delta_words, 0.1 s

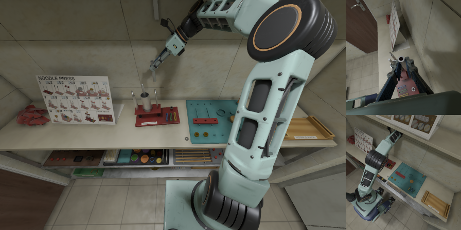R -97 281 573, -71 71 1, 2 0 100, 16. Base. Camera 616, 0 76 65, 100 0 0

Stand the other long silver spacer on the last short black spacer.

R right 1 near 5 close 6 B500500500
